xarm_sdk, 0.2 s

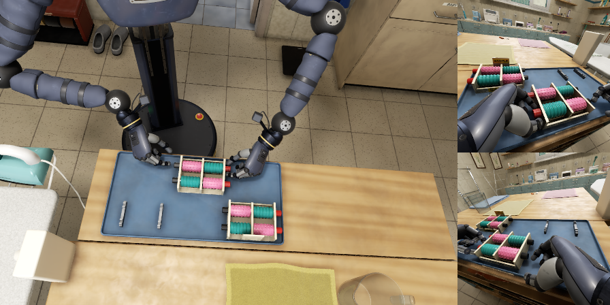R 426 -59 38, 25 66 -71, 94 -35 0, 16, tips 15 25 124, 16 69 126, 6 43 74, -10 40 66, -21 39 59. L 517 121 34, -24 -66 -71, -94 34 0, 11, tips 15 -29 124, 15 -66 125, 6 -43 74, -10 -41 66, -22 -39 59. Camera 856 -84 937, -39 22 -89, 31 95 10
right.set_servo_cartesian([425.7, -59.4, 38.1, 179.9, -45.0, 69.7])
right.set_gripper_position(144)
right.move_thumb(15.3, 24.8, 124.4)
right.move_index(15.6, 68.9, 126.0)
right.move_middle(6.1, 43.3, 74.0)
right.move_ring(-9.8, 39.8, 65.6)
right.move_little(-21.2, 38.9, 59.4)
left.set_servo_cartesian([516.5, 120.5, 34.4, 179.9, -44.9, -109.9])
left.set_gripper_position(96)
left.move_thumb(15.2, -28.7, 124.4)
left.move_index(15.1, -65.8, 125.4)
left.move_middle(5.9, -43.2, 73.7)
left.move_ring(-10.1, -40.6, 65.7)
left.move_little(-21.7, -38.9, 59.4)

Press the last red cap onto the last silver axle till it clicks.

right.set_servo_cartesian([425.8, -59.5, 38.0, 179.9, -45.0, 69.7])
right.move_thumb(15.1, 24.4, 124.4)
right.move_index(15.2, 68.4, 126.0)
right.move_middle(5.7, 43.7, 73.7)
right.move_ring(-9.9, 39.9, 65.8)
right.move_little(-21.0, 39.0, 59.0)
left.set_servo_cartesian([517.7, 120.5, 34.5, 179.8, -44.7, -109.9])
left.set_gripper_position(49)
left.move_thumb(15.2, -32.7, 124.4)
left.move_index(16.0, -60.8, 125.5)
left.move_middle(5.7, -43.5, 73.6)
left.move_ring(-10.2, -40.6, 65.9)
left.move_little(-21.1, -38.8, 59.4)
